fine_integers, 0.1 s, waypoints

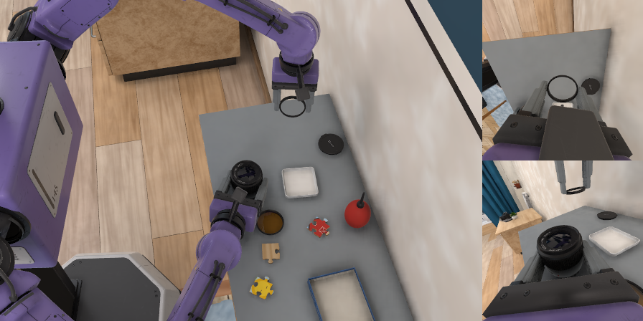R 471 104 832, 28 92 -27, 96 -29 0, 69. L 580 260 907, 0 0 -100, 99 -11 0, 59. Base. Camera 472 -543 1858, -1 57 -82, 100 -2 -3
47131,10446,83226,-16531,-12230,-12526,6933,58042,25981,90704,-23426,-20903,-13,5945,0,0,0

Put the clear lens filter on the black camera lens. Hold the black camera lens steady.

47145,10407,83209,-16574,-12249,-12531,6500,51768,16920,90959,-23184,-21121,4,5700,18,0,-3
